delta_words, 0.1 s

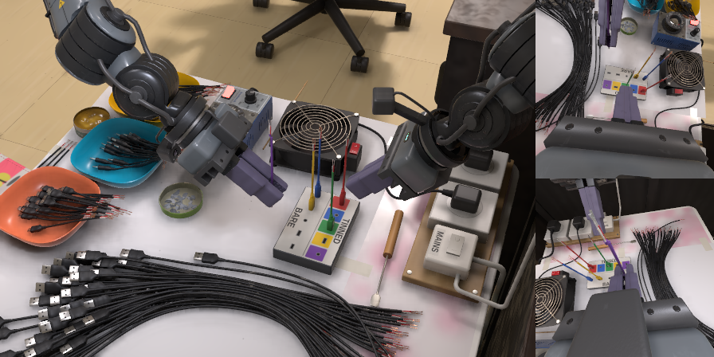R -5 661 649, 74 60 -30, -35 -4 -94, 8. L 108 654 651, -60 76 24, 38 0 92, 0. Base. Camera 780, -1 70 71, 100 2 0

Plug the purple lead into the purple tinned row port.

R right 36 down 28 near 15 tipaway 2 cw 2 close 8 L right 1 away 1 open 1 B500500500
